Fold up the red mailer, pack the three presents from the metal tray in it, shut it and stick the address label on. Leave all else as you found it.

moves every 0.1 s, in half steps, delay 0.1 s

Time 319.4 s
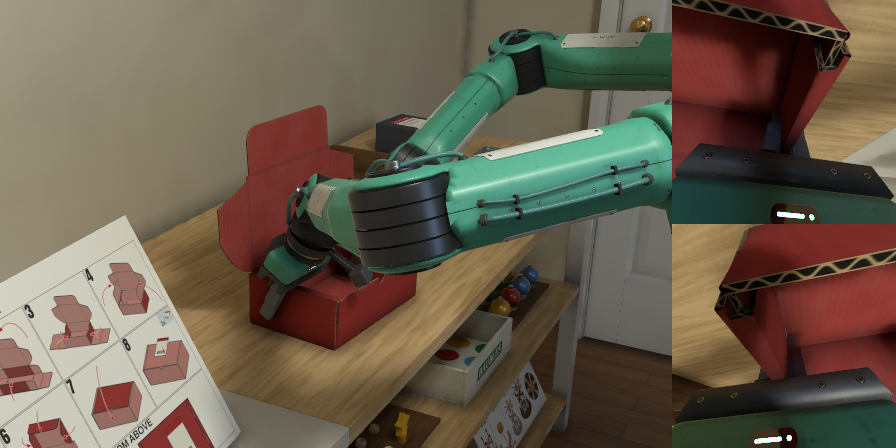C520 R509663630462589525445500416009e582583687 L475660582460588525446499416009e518585482

L504544500e497514514
L504548500
L502550501502498501507
hold
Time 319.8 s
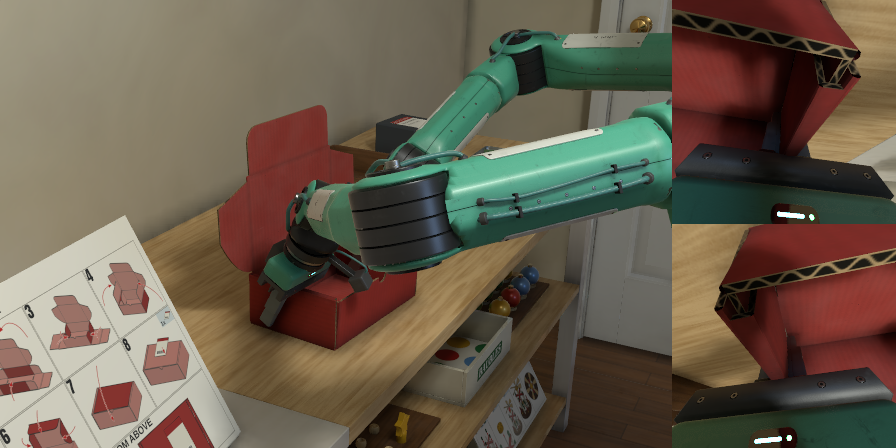C520 R509663630462589525445500416009e582583687 L475662581461589524446499416010e518584484

hold
L501546503
hold
hold
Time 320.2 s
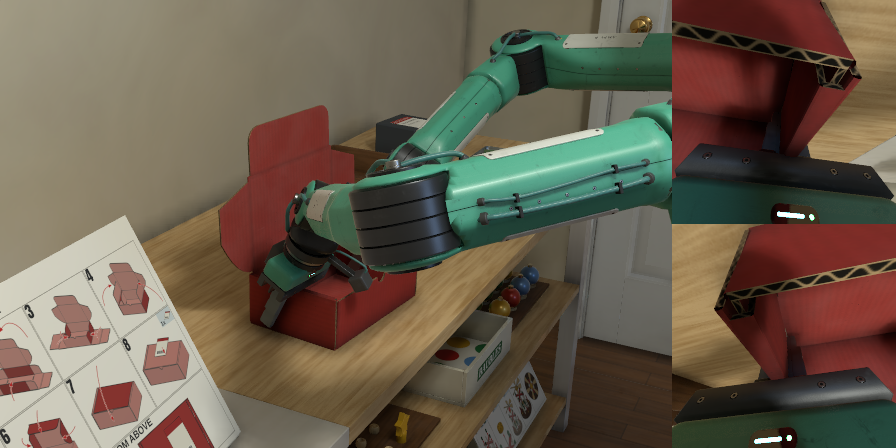C520 R509663630462589525445500416009e582583687 L475662581462589524446499416009e518585484

hold
R501510503503500504514 L501540503503500504515
R498498504503498504500 L501512503
R499480502501496503500 L502480501
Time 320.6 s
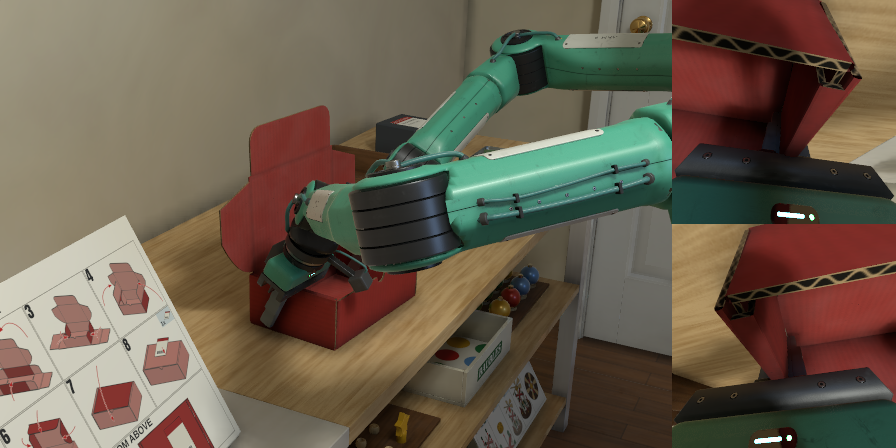C520 R509663630462589525445500416023e582583687 L476662581463590523446500416024e518584484

R512464495499498497500 L513458493500498500500
R532452483494500490500 L530446482495498493500e503468481
R542448477491500488500 L541448475492500489500e502466488
R541450479490500485500 L538450475489500487500
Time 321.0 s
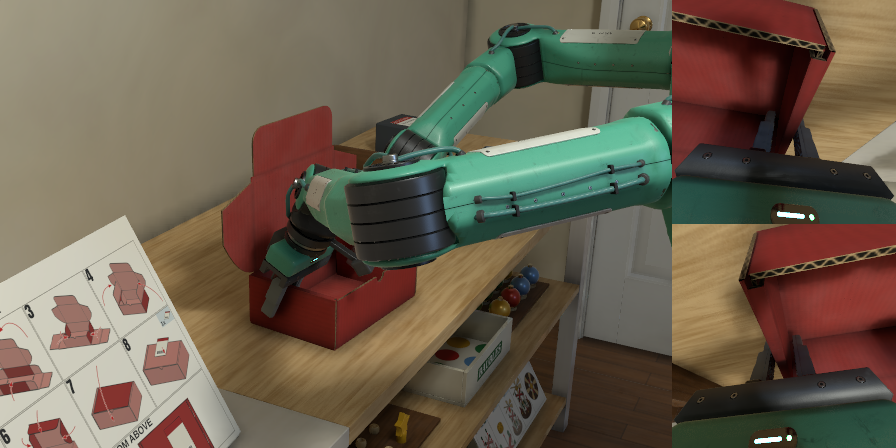C520 R512655628466592521446500416023e583577690 L479654579467592521447500415024e518579480

R537440482486500479500 L533438477486500479500
R537430491482502474500 L528428479484502475476
R547452530487510482500 L511442479484514487500
R557482575492518493500 L496466477487528502500
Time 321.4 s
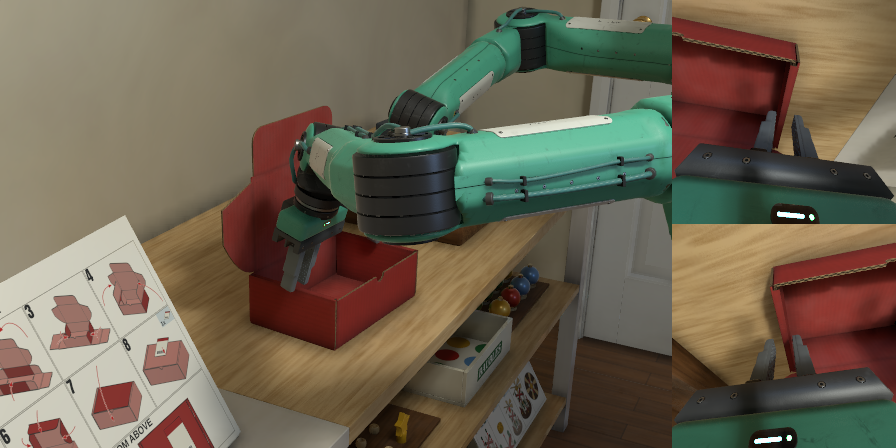C520 R521642625481597512445499416023e587571695 L486641574480597512445499417001e519572478

R563500594495524497500 L489478478491534509500
R564502596496526498500 L488480480493536510500
R562502595496524498500 L487482477493536510500e508484486
R561500593496524498500 L487482477492536511500
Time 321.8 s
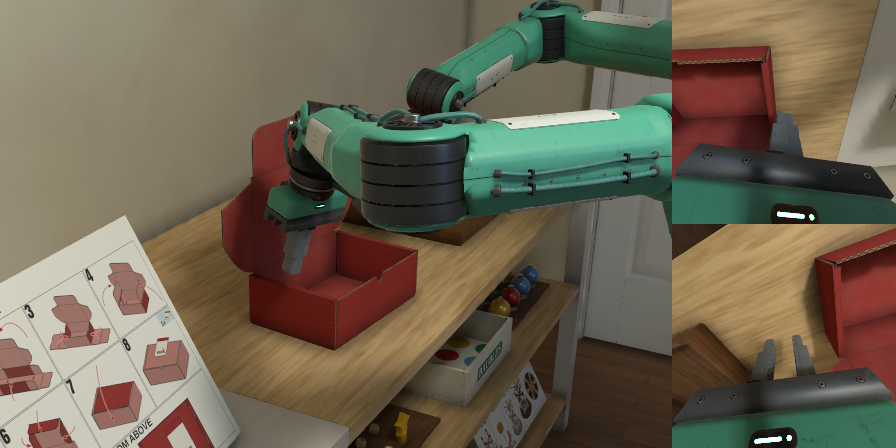C520 R534641646485598511431498427023e604572711 L483636569478597511426490434000e521569474

R562500595496524498500 L487480477492536511500
R562500595496524498540e592496552 L489480478493534510500
R561500593496524498500e591494545 L487480477493534510500
R561500593498524499500e593498539 L486480479493534510500
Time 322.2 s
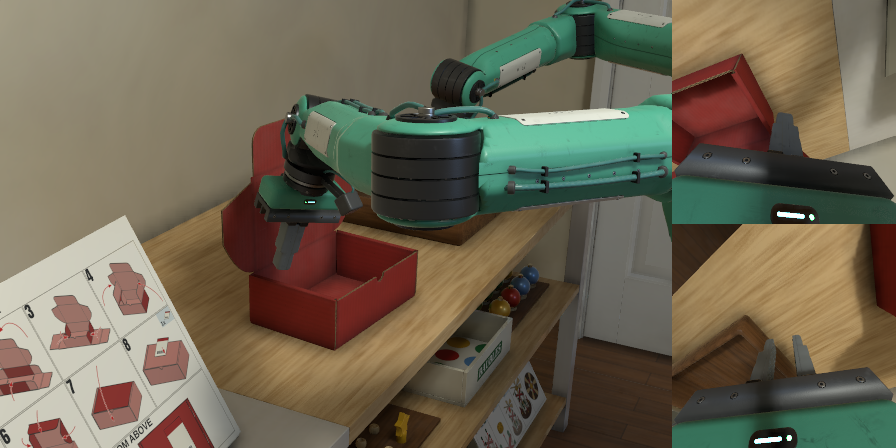C520 R547641666488599511419497441043e625571723 L480632564473596511412480457000e523566469

R561502593498524499500e595502534 L488482480493534510500
R563500594496524498500e596498529 L489480478492536511500
R563498594496524498500 L487480477492536511500
R562498591497524501500 L487480477493534510500
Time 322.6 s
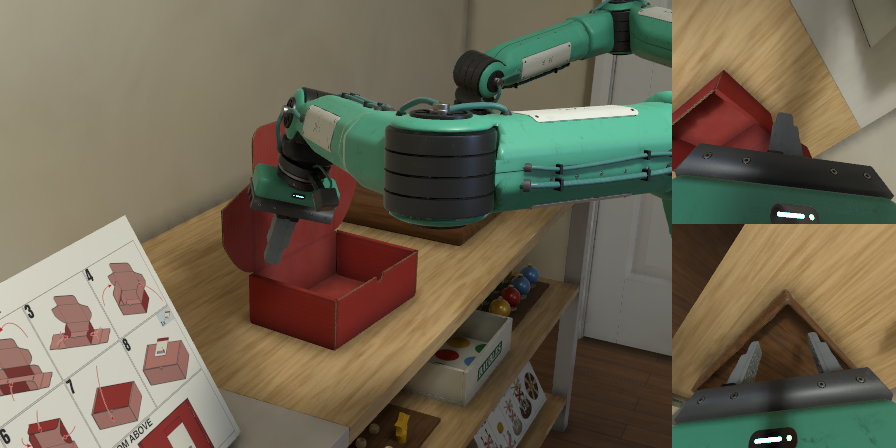C520 R560642687491599510410496457063e647571729 L477628559469594513406471484000e526565464

R559498592497524501500 L488480480493534510500
R561500593496524498500 L489480478493534510500
R561500593496524498500 L487480477494536511500
R560500590496524498500 L487480477494536511500
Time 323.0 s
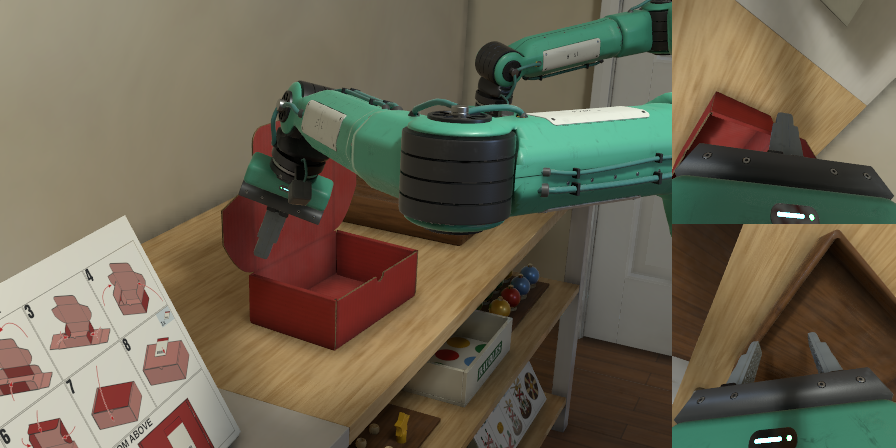C520 R573641708493599509403495475063e667572731 L474623554467593517407465511000e530565459

R560500590496524498500 L489482478492534511500
R561498593498524499500 L487482477492534511500
R561498593498524499500 L486480479493536510500
R562500591496524498500 L489480478493532510500
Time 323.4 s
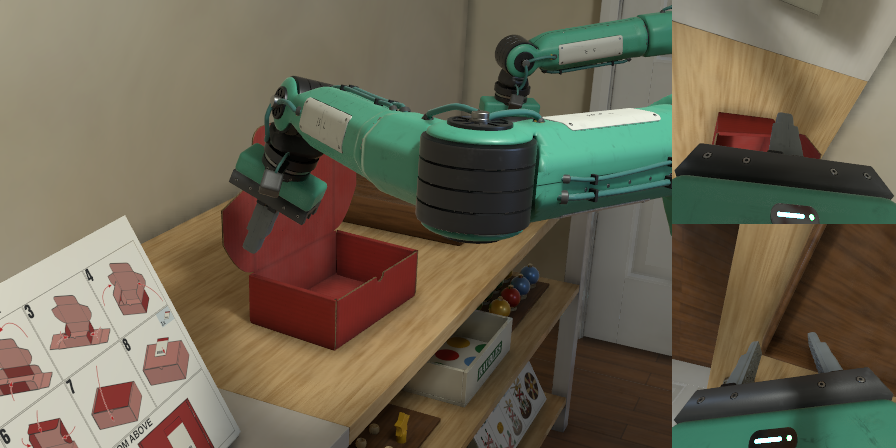C520 R586641728495600507400496493063e683572729 L471620549464591521417459537000e533565455

R560500590496524498500 L496488486496520507500
R561498593498524499500
R561498593498524499500 L500500500500500500500
R560498590496524498500
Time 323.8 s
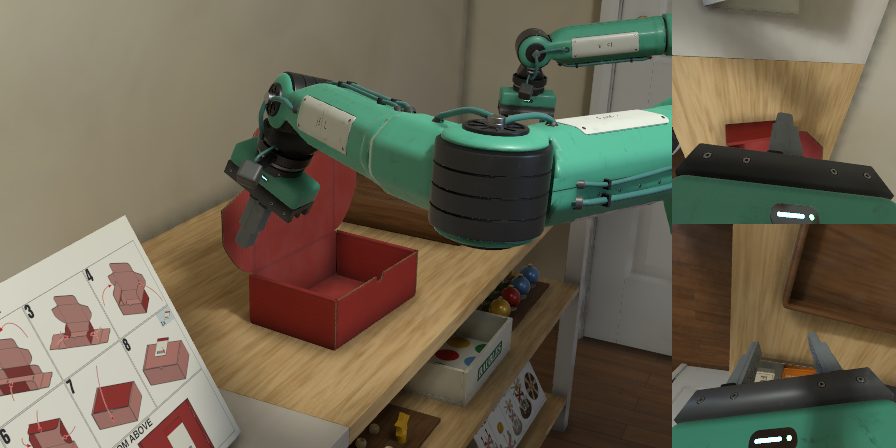C520 R600642749497600505401497512063e692572727 L470617547464590523424457549000e534565453

R560498590496524498500
R560498590497524501500
R560500587497524501500
R556504585496524498500
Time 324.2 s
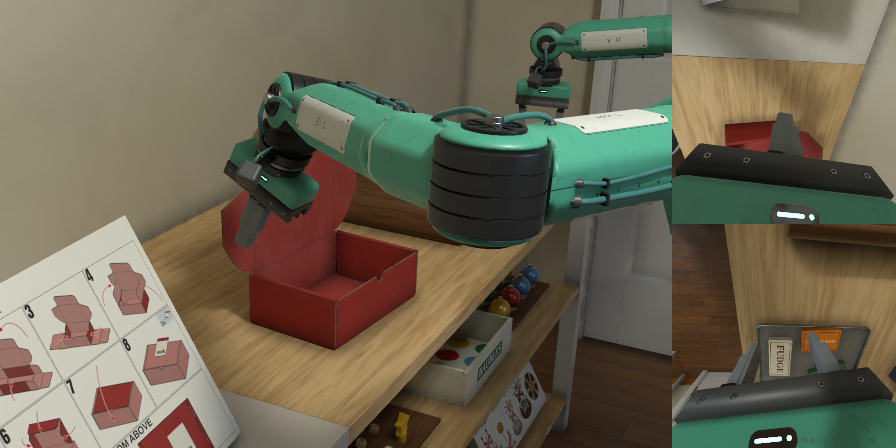C520 R613642770498600502405498530063e696572726 L470618547464590523424457548000e534565453

R543526567496524498500e483498507
R531544547498522499500e482500508
R517532523501514498500e488504505
Re491504504
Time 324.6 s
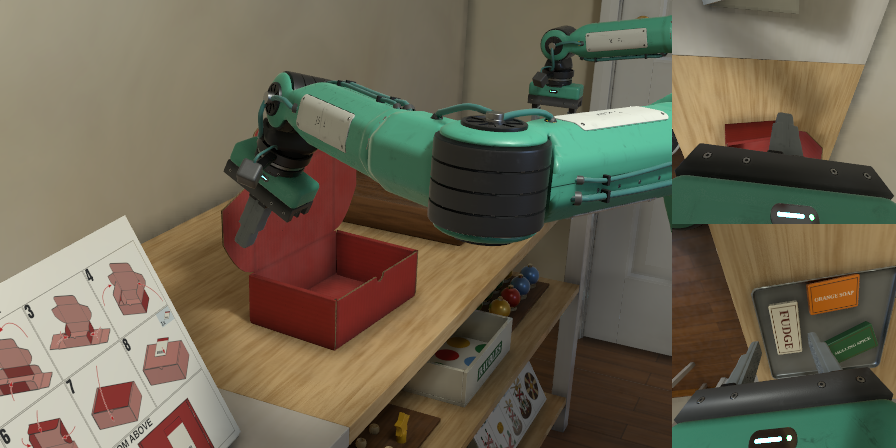C520 R621648783500600500411500546063e693573727 L470618547464590523424457548000e534565453

hold
hold
hold
hold
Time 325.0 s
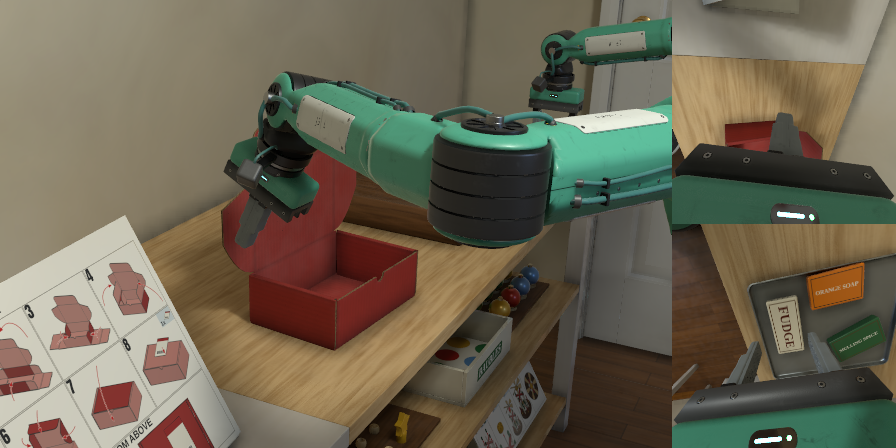C520 R621649783500600500412500547063e693573727 L470618547464590523424457548000e534565453

R502498496 L500498496
L501498494
R502496496
hold
hold
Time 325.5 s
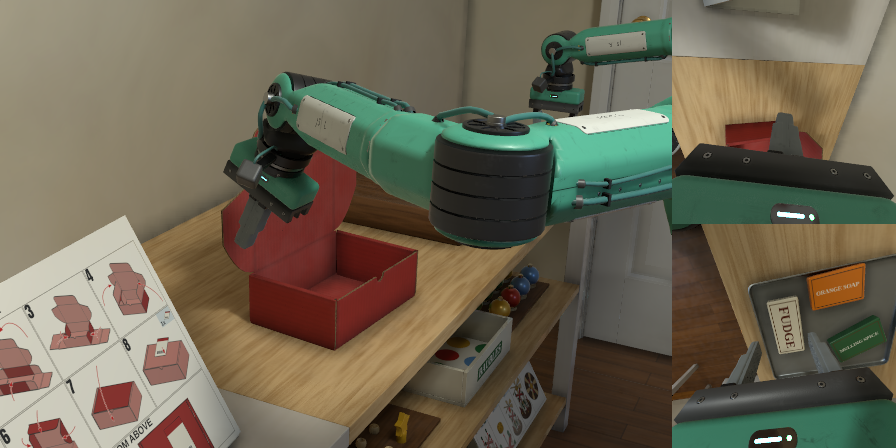C520 R621649783500600500412500547063e693573727 L470617547464590523424457548000e535565453

hold
R496528503499500502500e486518504 Le498512504
R491558504499498502500
R492560502
R497546501
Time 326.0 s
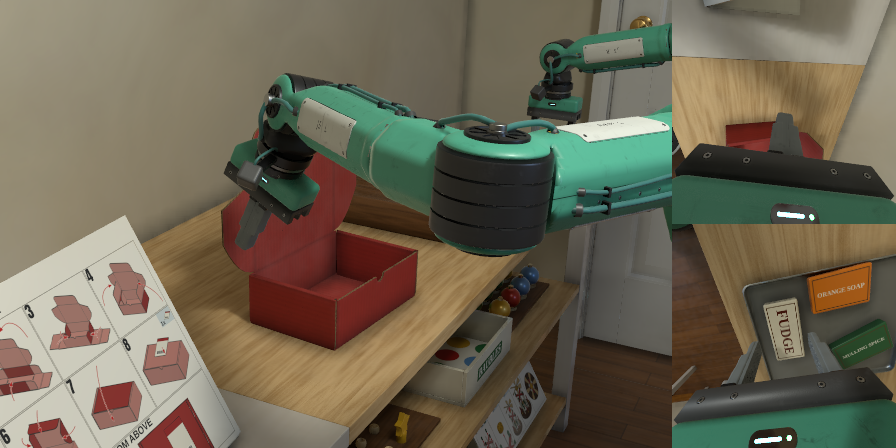C520 R620657784500600499411500546063e689576728 L470618547464590523424457548000e535566453

R501532498
R502518496
R504508497
R501502498
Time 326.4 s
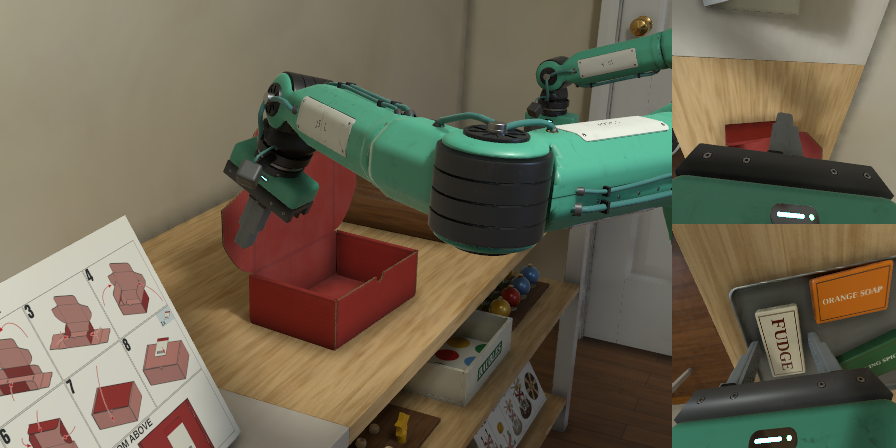C520 R620664784500600500411500546063e688577728 L470617547464590523424457548000e535566453

hold
hold
R501496498500500500484
hold
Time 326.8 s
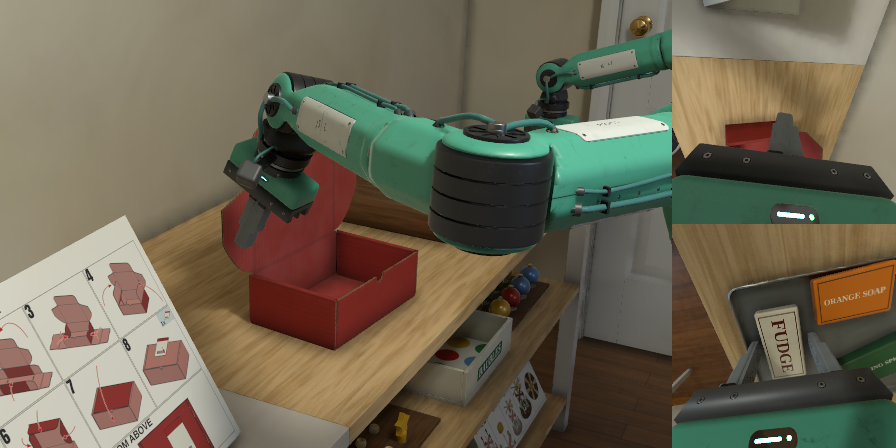C520 R620664784500600500411500546063e688577728 L470618547464590523424457548000e535566453

hold
R501496498500500500497
hold
hold
R501498498
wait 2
R501470498
